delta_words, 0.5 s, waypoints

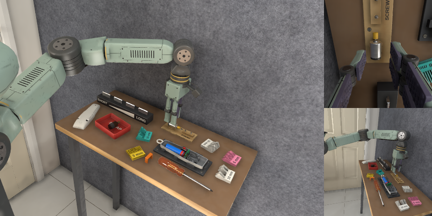R 94 546 791, -1 100 -1, -54 -1 -84, 36. Camera 1406, 5 55 84, 100 -9 0

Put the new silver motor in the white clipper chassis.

R right 3 down 11 away 2 tipaway 0 close 5
